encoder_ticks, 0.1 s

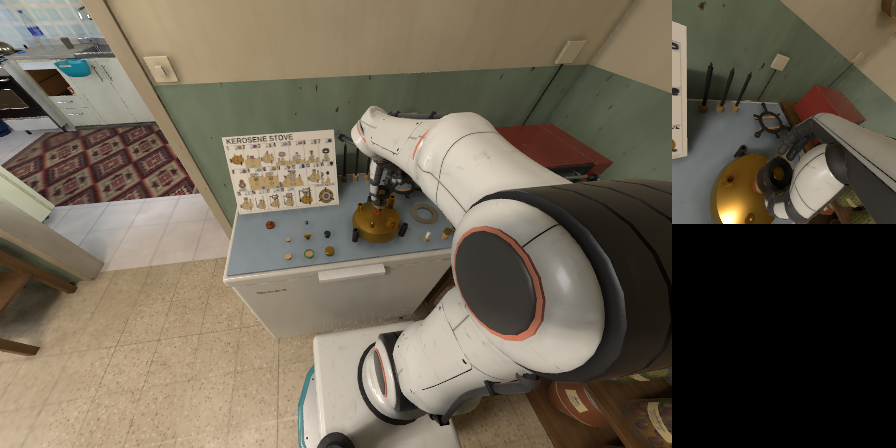R joints 0 -6 118 -53 56 55, 559 -90 210, 0 0 -100, 64 -76 0, 69, tips 21 21 177, 33 111 178, 9 112 178, -14 58 91, -30 55 83. Torso joints 495. Base. Head -8 50. Camera 17 145 708, 64 -9 -77, -14 -99 0
2052,1979,3396,1447,2689,2679,69,21,21,177,33,111,178,9,112,178,-14,58,91,-30,55,83,495,0,0,2048,1956,2616

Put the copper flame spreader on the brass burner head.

2051,1978,3395,1447,2691,2677,69,21,21,177,33,111,178,9,111,178,-14,58,94,-30,56,84,496,0,0,2048,1956,2616
